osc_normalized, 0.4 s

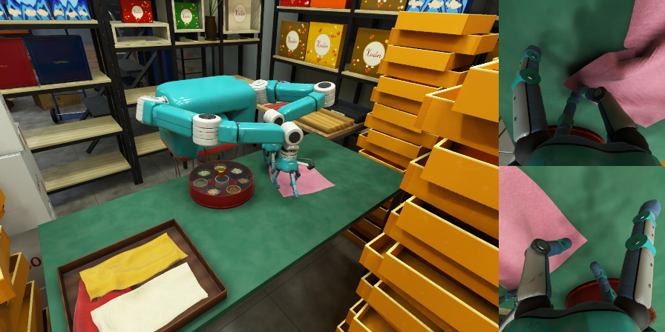R 508 65 53, 3 -2 -100, -28 -96 1, 43, tips 0 -29 123, 91 0 113, 0 28 123, -96 0 108. L 319 149 28, 0 0 -100, 50 87 0, 0, tips 0 1 123, 75 0 122, 0 -8 127, -75 0 122. Base. Camera 1097 -560 648, -68 52 -52, 59 81 4

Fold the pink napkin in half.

[-0.020, 0.094, -0.064, 0.002, -0.015, 0.042, 0.31, 0.000, 0.000, 0.000, 0.000, 0.000, 0.000, 0.000, 0.000, 0.000, 0.000, 0.000, 0.000, 0.000, 0.000, 0.000, 0.000, 0.000, 0.000, 1.00, 0.000, 0.000, 0.000, 0.000, 0.000, 0.000, 0.000, 0.000, 0.000, 0.000, 0.000, 0.000, 0.000, 0.000, 0.000]
